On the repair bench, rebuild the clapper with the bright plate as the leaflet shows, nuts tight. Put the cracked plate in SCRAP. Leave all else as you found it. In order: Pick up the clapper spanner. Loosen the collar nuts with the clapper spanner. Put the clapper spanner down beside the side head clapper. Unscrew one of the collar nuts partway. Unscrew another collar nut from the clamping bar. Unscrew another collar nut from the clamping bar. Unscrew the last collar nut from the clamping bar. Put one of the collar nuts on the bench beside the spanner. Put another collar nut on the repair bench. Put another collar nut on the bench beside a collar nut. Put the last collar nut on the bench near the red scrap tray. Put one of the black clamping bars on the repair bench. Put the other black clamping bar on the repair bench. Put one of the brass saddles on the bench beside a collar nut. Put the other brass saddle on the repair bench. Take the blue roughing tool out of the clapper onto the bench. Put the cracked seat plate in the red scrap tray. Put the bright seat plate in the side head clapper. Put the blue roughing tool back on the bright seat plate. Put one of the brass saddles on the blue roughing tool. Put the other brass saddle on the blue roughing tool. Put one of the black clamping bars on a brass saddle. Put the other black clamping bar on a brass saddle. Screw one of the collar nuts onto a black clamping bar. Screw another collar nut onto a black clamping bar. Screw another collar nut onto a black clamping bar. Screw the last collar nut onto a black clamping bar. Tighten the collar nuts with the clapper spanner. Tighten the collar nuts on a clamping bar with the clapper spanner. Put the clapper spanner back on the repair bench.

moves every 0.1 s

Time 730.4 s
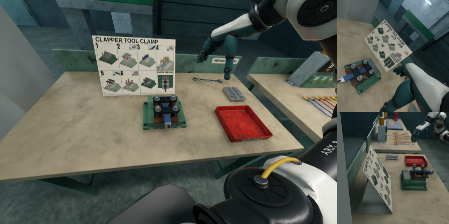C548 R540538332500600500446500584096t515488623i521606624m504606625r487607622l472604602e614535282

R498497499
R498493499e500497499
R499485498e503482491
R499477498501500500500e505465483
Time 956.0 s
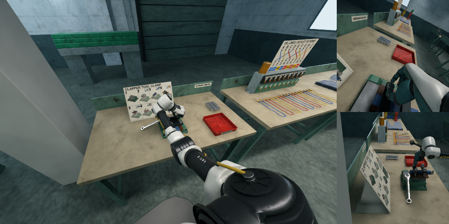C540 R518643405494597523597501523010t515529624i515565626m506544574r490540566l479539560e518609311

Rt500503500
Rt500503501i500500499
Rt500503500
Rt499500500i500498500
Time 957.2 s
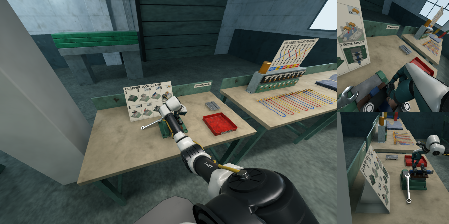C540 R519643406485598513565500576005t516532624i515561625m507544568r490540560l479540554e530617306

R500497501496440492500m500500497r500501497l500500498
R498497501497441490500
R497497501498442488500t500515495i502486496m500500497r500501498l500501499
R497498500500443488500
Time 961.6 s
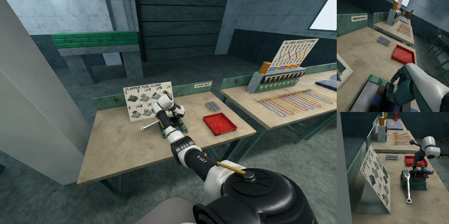C540 R518643405494597523597500523012t515528624i515565626m506544574r490540566l478539560e518609311

Rt500504500i500495500
Rt500503500i500494500
Rt500503501i500499500
Rt500503500
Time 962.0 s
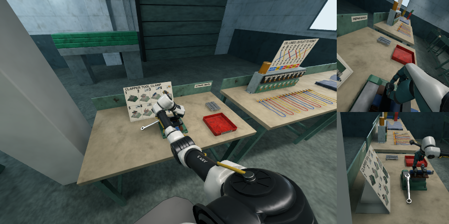C540 R518643405494597523597500523008t515531624i515563626m506544574r490540566l478539560e518609311

Rt500503499i501493498
Rt501509497i502486496m500500497r500500497l501500498
Rt501514495i503481494
Rm500500497r500500497l501500497
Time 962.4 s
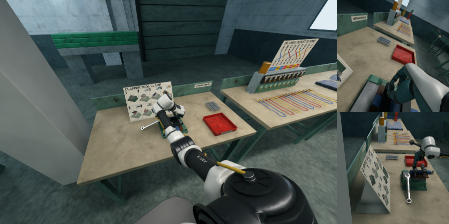C540 R518643405494597523597500523005t515532624i516561626m506544571r491540563l479539558e518609311

R499498499500494500500m500500497r500500497l501500497
R500498499500480500500m500500497
R501498499499467500500m500500497r499500497l500500498
R501498499499460499500t504513496m500500497r499500497l500500498
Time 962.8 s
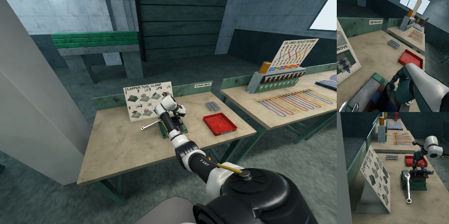C540 R519643405488597519586501551005t514532624i516561626m506544568r490540560l479539555e523614308

R501498500498464499500
R500498499499479499500m500500497r500501497l500501498
hold
Rt502515495i502485494m500500497l500501498
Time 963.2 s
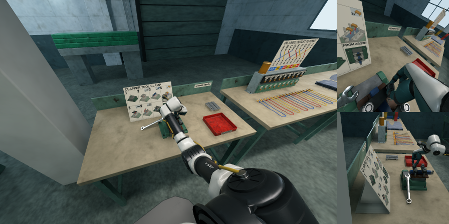C540 R518643405485598515571500571006t515532624i516560626m506544565r490541557l478540552e530618305

R499498498500500500500
Rm500501498r500502499l500501499
Rt502512497i502487496r500501500
Rt501505499i501494499m500500501
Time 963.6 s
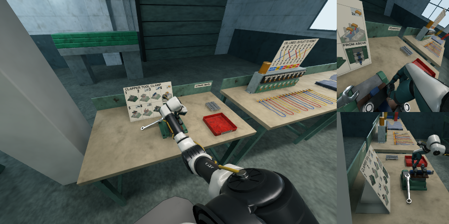C540 R518643405485598515570500571006t515532624i515561625m507545563r490542556l478541551e530618305

Rt500499500i500501500m500499501r500499500l500499501
Rt500497500i500502500r500499500
Rt500495500i499504500
R500498499t501492500i500508499m500500502r500499504l501499502
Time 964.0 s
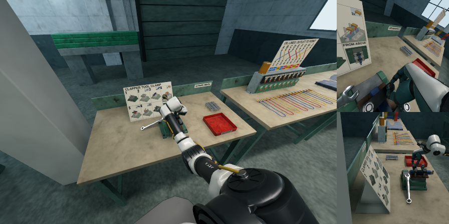C540 R518643405485598515571500571012t514528624i515565626m507544564r490541557l478540552e530618305

Rt501495500m500497504l501499504
Ri500504500m500499507l501499503
Rm500500506r500500505
R500494499i500499500m500501506l500500502
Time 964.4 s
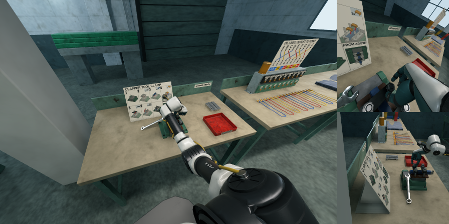C540 R518643405485598515571500571018t515524624i515571626m507543571r490540563l479539556e530618305

R499489498i500499500m500501503
R497483498500503500500m500500502r500500502l500500502
R494481497501508500500l500500502
R488486495501515500500
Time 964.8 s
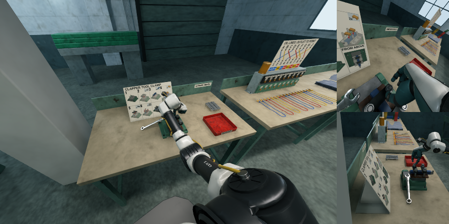C540 R517637405486598516575500566018t515524624i515570625m507543574r490540565l478539558e528616307

R482493492501522500500l501500502
R478498491501527500500
R477499491501528500500
R478500492501528500500
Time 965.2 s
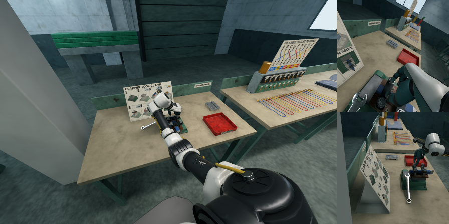C540 R509637402492597521593500536018t515524624i515570625m507543574r490540566l479539560e516612308

R478500492501528500500
R480501492501527500500
R482503492501524500500
R488508494500516500500
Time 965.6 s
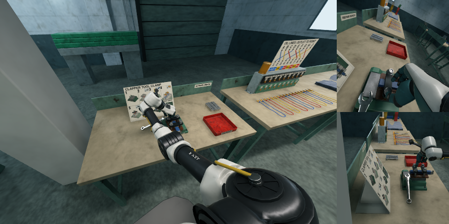C540 R502639400500597524600500502018t515524624i515570625m507543574r490540566l479539560e505601312

R493512496500509501500
R498513498
R499510498
R500505499
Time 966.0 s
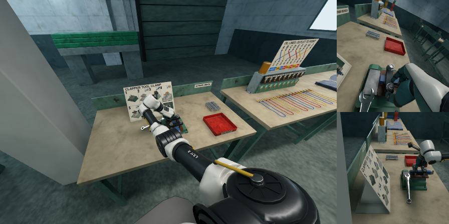C540 R501644399500597524600501497018t515524624i515570625m507543574r490540566l479539560e503598313

hold
hold
hold
Rt500504501i500495500
R500498498
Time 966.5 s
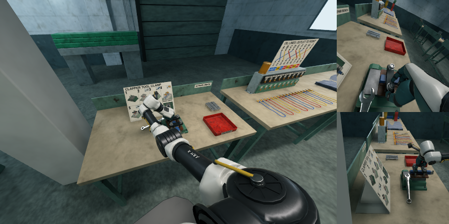C540 R501644400500597524600501497015t515526625i515568626m507543574r490540566l479539560e503598313

Rt500504500i500494500
Rt499506500i500494500
Ri500494500
Rt500505500i500499500
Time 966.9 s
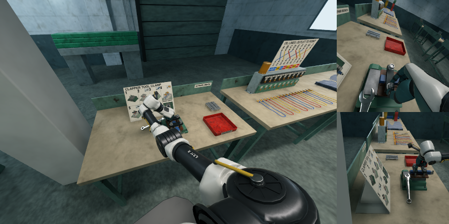C540 R501644400500597524600501497007t515531625i515563626m507543574r490540566l479539560e503598313

Rt500506499
Rt501505498i501492498l500500499
Rt501510497i502485496m500500498r500501498l500500498
Rt501515495i503480493m500500497r500500497l500500497
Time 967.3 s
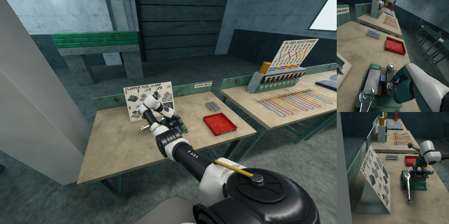C540 R501644400500597524600501497005t515533624i515562626m507543573r491540565l479539558e503598313

R500498498500495500500m500500497
R500498499500483500500i503482494m500500497r500500497l501500497
R500497499501471499500m500500497r500500497
R501497498501464499500m500500497l501501498
